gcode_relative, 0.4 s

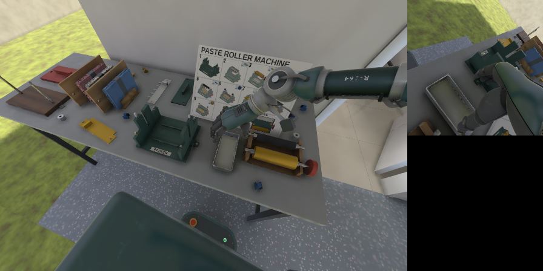R 400 60 124, -1 0 -100, -51 86 0, 95, tips 15 -8 124, 21 102 125, 4 102 125, -12 102 122, -28 101 104. Base. Head 25 57. Camera 116 29 547, 50 23 -84, 43 -90 0

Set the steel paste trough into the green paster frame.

G91 G1 X-0.2 Y-0.2 Z-26.4 A0.0 B0.4 C-18.8 S95.0
M100 (little) 0.7 0.6 0.7
